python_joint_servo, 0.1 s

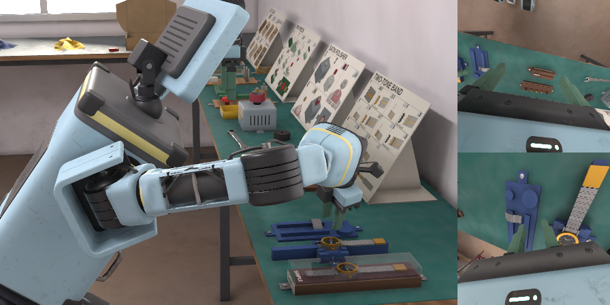R joints 147 35 -110 94 -59 65 30, 563 -112 60, 0 37 -93, 34 -87 -35, 32. L joints 163 47 -77 111 131 -115 76, 371 222 287, 0 0 -100, 0 100 0, 110. Torso joints 257. Base. Camera 145 -1510 693, 12 94 -31, 99 -13 0
right.servo_j([2.567, 0.615, -1.914, 1.633, -1.034, 1.131, 0.524])
right.gripper.move(0.032)
left.servo_j([2.849, 0.828, -1.352, 1.929, 2.289, -2.010, 1.320])
left.gripper.move(0.110)
torso.move(0.257)
base.move(0.000, 0.000, 0.000)

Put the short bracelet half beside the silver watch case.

right.servo_j([2.579, 0.616, -1.945, 1.646, -0.983, 1.069, 0.876])
